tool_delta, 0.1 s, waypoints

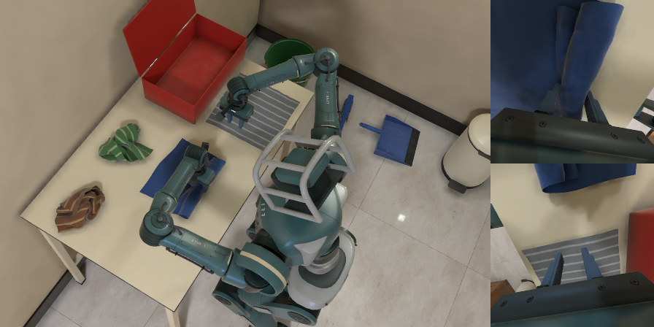R 81 1663 1052, 1 100 1, -87 1 49, 35. L -42 1738 833, 5 100 -2, 86 -5 -50, 45. Base. Camera 1758, 6 88 47, 100 -7 0

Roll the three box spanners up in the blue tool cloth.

R501500501501500500500 L499498498492500500497 B500501500
